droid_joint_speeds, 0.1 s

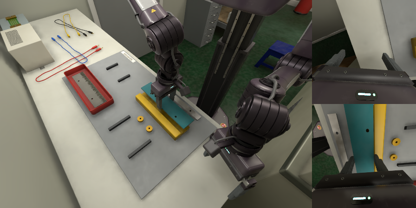R joints 77 19 -103 90 -73 -13 80, 432 -45 71, 0 0 -100, 99 -16 0, 56. L joints 11 6 -10 98 20 -93 -44, 548 235 110, 26 8 -96, -53 -82 -21, 110. Torso joints 831. Base. Camera 734 173 554, -44 -40 -80, -66 75 -1

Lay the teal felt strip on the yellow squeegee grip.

[-0.04, -0.01, -0.02, 0.02, 0.02, -0.04, 0.02, 0.51, 0.00, 0.00, 0.00, -0.01, 0.00, 0.00, 0.00, 0.00, 0.000, 0.000, 0.000, 0.00]
